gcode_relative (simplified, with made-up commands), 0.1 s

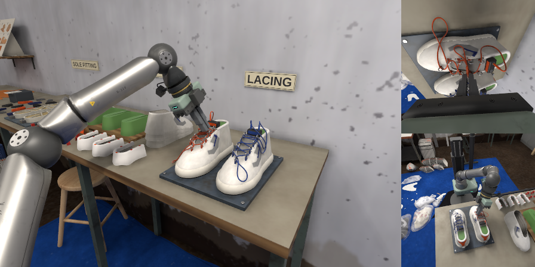R 634 18 138, 35 -36 -87, 93 7 35, 3. Base. Camera 69 -349 374, 77 52 -36, 56 -83 0

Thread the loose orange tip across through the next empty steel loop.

G91 G1 X2.1 Y0.3 Z-3.8 A0.6 B-0.1 C-2.2 S0.0
